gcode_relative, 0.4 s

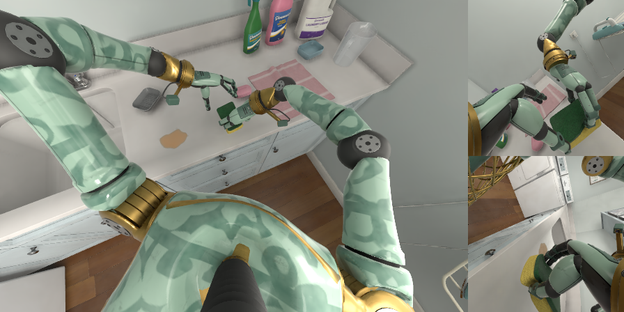R 401 139 119, 26 36 -90, -73 68 6, 45, tips 13 11 104, 18 67 105, 4 69 105. L 421 187 184, 9 -28 -95, -65 71 -27, 81, tips 13 8 104, 18 -85 105, 3 -87 105. Camera 111 24 563, 36 14 -92, 36 -93 0

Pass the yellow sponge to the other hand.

T1 G91 G1 X0.9 Y0.4 Z-0.4 A0.0 B0.0 C0.0 S31.3
T1 M100 (thumb) 0.3 -1.3 -0.1
T1 M100 (index) 0.0 1.0 0.3
T2 G91 G1 X6.3 Y-11.4 Z-46.9 A-1.4 B1.6 C-0.1 S80.6
